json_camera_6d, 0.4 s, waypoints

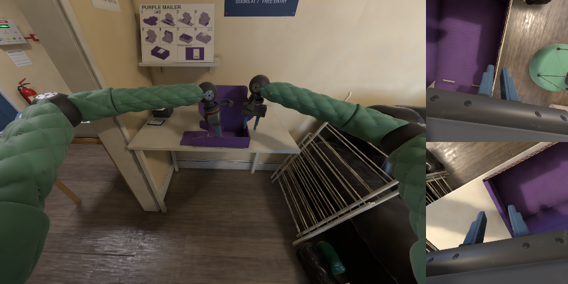R 195 -81 749, -4 80 59, -96 -19 19, 40. L 33 -45 712, 28 76 58, -6 62 -78, 14. Base. Camera 501, 0 -78 -62
{"right": {"position": [0.195, -0.081, 0.749], "rotation": [-0.260, 0.566, -0.783, -0.965, -0.187, 0.185], "gripper": 0.040}, "left": {"position": [0.033, -0.045, 0.712], "rotation": [0.959, -0.186, -0.215, -0.055, 0.620, -0.783], "gripper": 0.014}, "base": [0.000, 0.000, 0.000]}

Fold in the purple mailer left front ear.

{"right": {"position": [0.166, -0.067, 0.733], "rotation": [-0.731, 0.271, -0.626, -0.659, -0.519, 0.545], "gripper": 0.040}, "left": {"position": [-0.035, -0.022, 0.698], "rotation": [0.922, -0.244, -0.300, -0.057, 0.681, -0.730], "gripper": 0.014}, "base": [0.000, 0.000, 0.000]}
